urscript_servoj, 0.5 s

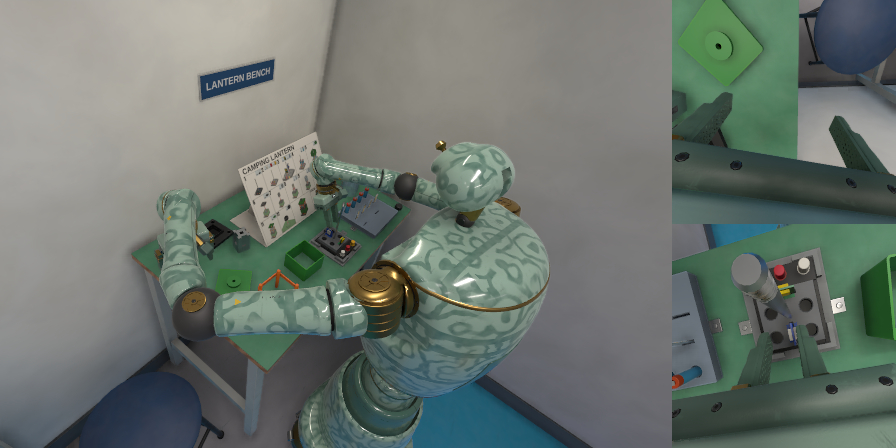R joints 76 9 -72 58 134 -143 -90, 497 -94 91, -40 -9 -91, -24 97 1, 28. L joints 79 60 -71 83 117 -111 57, 522 418 146, 0 -1 -100, 0 100 -1, 110. Torso joints 323. Base. Camera -92 611 923, 46 -57 -67, -63 -75 20
servoj([1.3186, 0.1554, -1.2580, 1.0136, 2.3341, -2.4904, -1.5709]) # right
rq_move(190) # right
servoj([1.3744, 1.0412, -1.2414, 1.4442, 2.0337, -1.9324, 0.9983]) # left
rq_move(0) # left
set_torso([0.323])
set_base([0.000, 0.000, 0.0000])

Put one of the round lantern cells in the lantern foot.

servoj([1.3607, 0.3475, -1.1870, 0.9546, 2.3198, -2.4283, -1.5490]) # right
set_base([0.000, 0.000, -0.0001])
